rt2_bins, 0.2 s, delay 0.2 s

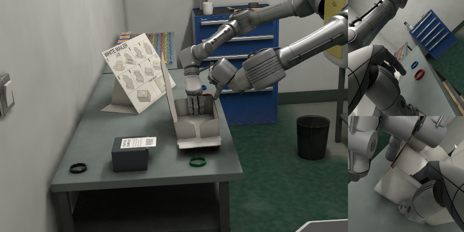R 620 -131 903, -1 0 -100, 2 100 0, 3, tips 17 42 133, 27 61 134, 7 62 135, -11 63 131. L 539 -147 986, 16 -47 -87, 5 88 -47, 47, tips 12 -7 133, 16 -93 135, 7 -47 81, -11 -44 71. Base. Camera 686 1708 1580, 2 -94 -35, -100 1 -6

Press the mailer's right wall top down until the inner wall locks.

0 128 128 128 128 128 128 255 128 128 128 128 128 128 128 128 128 128 128 128 141 134 119 127 113 135 142 128 127 128 128 128 128 128 128 128 128 128 128 128 128 128
